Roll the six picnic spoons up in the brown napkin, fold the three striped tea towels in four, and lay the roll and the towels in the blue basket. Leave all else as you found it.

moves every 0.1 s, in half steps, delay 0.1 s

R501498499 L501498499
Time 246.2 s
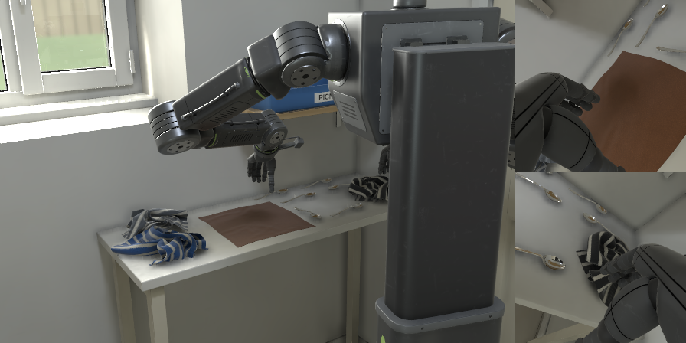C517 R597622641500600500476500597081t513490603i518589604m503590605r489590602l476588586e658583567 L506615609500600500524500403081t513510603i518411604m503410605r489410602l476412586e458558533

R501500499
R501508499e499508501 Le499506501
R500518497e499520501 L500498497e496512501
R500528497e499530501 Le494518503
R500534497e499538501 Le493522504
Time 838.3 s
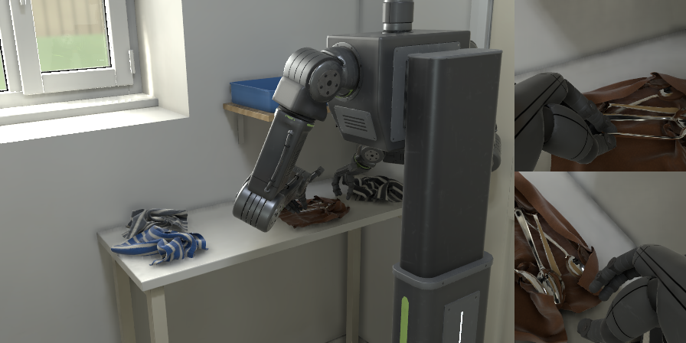C517 R566642661496600506441493580028t513519605i520559605m505559605r492534555l482533550e653598614 L533644643542584535553508415000t513467604i519459605m503458604r489462602l477460591e501604537

hold
hold
hold
hold
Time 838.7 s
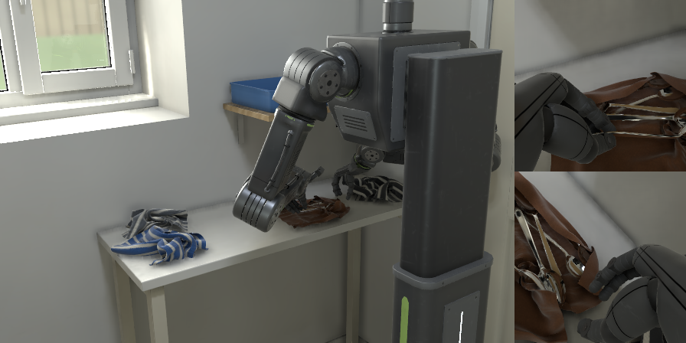C517 R566642661496600506441493580028t513519605i520559605m505559605r492534555l482533550e653598614 L533644643542584535553508415000t513466604i518458605m503458604r489462602l477460591e501604537

hold
hold
hold
hold
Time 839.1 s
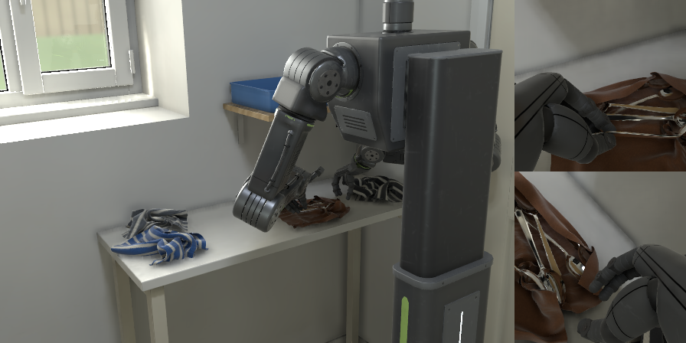C517 R566642661496600506441493580028t513519605i520559605m505559605r492534555l482533550e653598614 L533644643542584535553508415000t513466603i518458605m503458604r489462602l477460591e501604537

hold
hold
hold
hold
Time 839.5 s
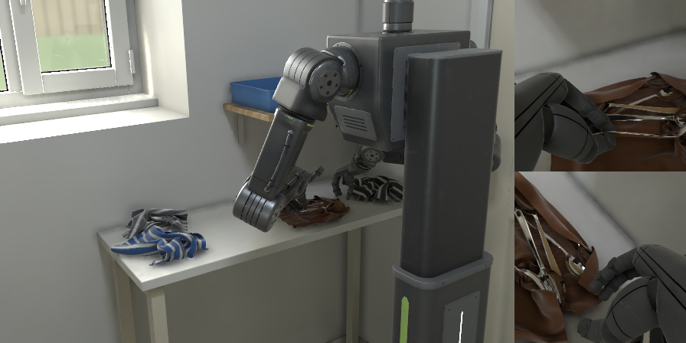C517 R566642661496600506441493580028t513519605i520559605m505559605r492534555l482533550e653598614 L533644643542584535553508415000t513466603i518458605m503458604r489462602l477460591e501604537

hold
hold
hold
hold
R506496489504502502500 L500504503500506503500
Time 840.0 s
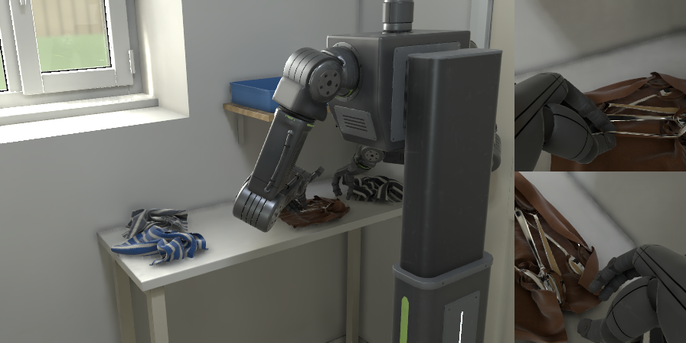C517 R566642661496600506441493580028t513519605i520559605m505559605r492534555l482533550e653598614 L533644643542584535553508415000t513466603i518458605m503458604r489462602l477460591e501604537

R512492478508504503500t500499500i500501500m500501500 L498508507497510506500
R515490469513506505500 L495510510497514508500
R515488469514506506500 L495510510494516508500
R515490469514506506500e521500464 L495510510494518508500
